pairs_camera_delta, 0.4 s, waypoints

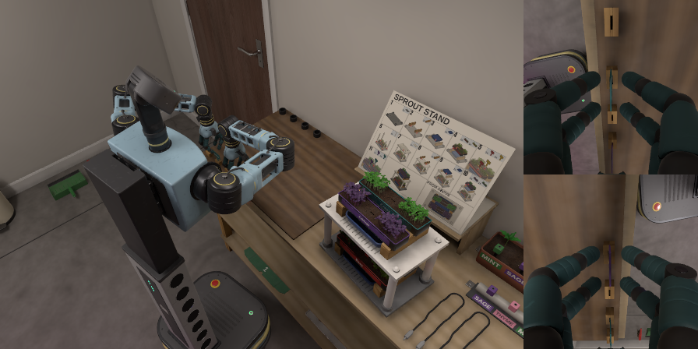R -100 -25 1687, 10 71 69, -79 49 -38, 20, tips 18 -18 131, 19 18 131, -19 18 131, -19 -18 131. L -215 -123 1802, 10 71 70, 80 -47 37, 20, tips 19 18 131, 19 -18 131, -19 -18 131, -19 18 131. Base. Camera 1254, -10 -71 -70

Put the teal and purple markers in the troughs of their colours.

R: position x=-7 y=+8 z=+26 grip=-1 thumb thumb_x=+0 thumb_y=+0 thumb_z=+0 index index_x=+0 index_y=+0 index_z=+0 middle middle_x=+0 middle_y=+0 middle_z=+0 ring ring_x=+0 ring_y=+0 ring_z=+0 | L: position x=+11 y=+25 z=+7 grip=-1 thumb thumb_x=+0 thumb_y=+0 thumb_z=+0 index index_x=+0 index_y=+0 index_z=+0 middle middle_x=+0 middle_y=+0 middle_z=-1 ring ring_x=+0 ring_y=+0 ring_z=+0 | base forward=+0 left=+1 turn_left=+0.0
